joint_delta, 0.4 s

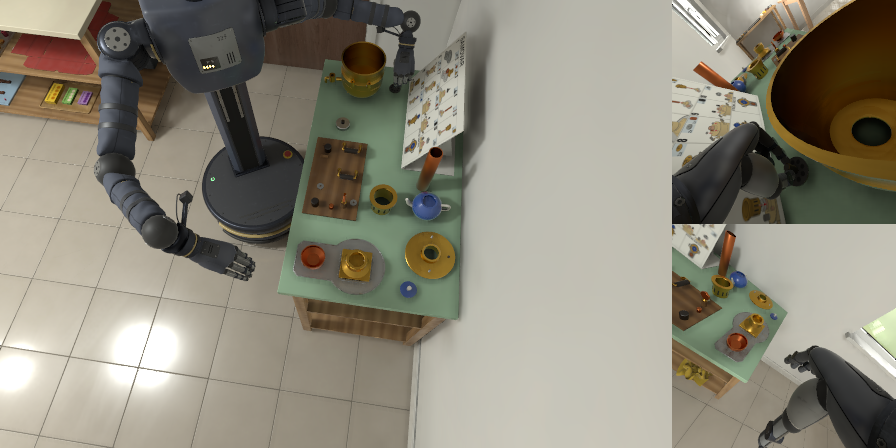R joints 65 25 -39 67 72 -83 -33, 666 -157 283, 0 0 -100, 51 86 0, 96, tips 15 -12 123, 21 106 124, 4 106 125, -13 107 122, -28 104 102. L joints -47 32 64 80 92 -84 -91, 114 622 56, 0 0 -100, -87 49 0, 0, tips 14 -34 124, 16 -56 125, 6 -44 70, -10 -40 62, -21 -40 56. Torso joints 720. Base. Camera 1086 -44 1313, -37 16 -92, 38 93 1

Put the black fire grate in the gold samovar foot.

R500500500501500500501500 L507473485721442558770499t502487496i502512495m500500495r500500496l500500497 B500500500
